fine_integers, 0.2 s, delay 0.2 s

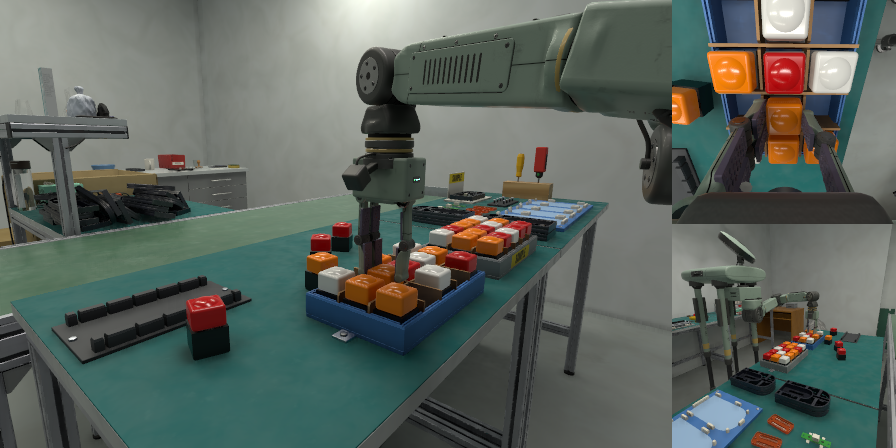R 535 271 76, 0 0 -100, -100 -3 0, 38. Base. Camera 246 697 241, 65 -73 -21, -74 -67 0
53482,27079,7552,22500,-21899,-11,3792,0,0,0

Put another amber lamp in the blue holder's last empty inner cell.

53465,27062,7252,22501,-21911,0,5292,11,10,0
